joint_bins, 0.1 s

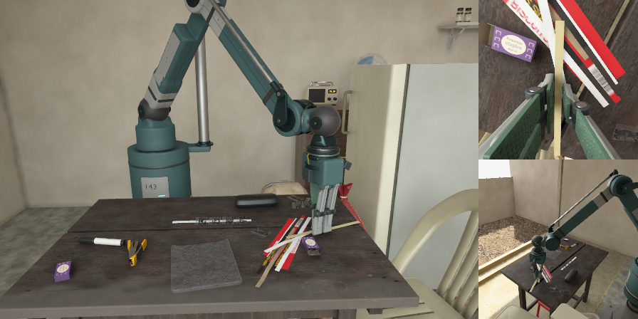R joints -42 44 134 0 90 111, 701 610 24, 0 0 -100, -93 -37 0, 14. Torso joints 88. Camera 1593 365 474, -96 2 -27, 2 100 -2

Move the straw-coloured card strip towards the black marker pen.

128 126 126 128 128 128 21 128
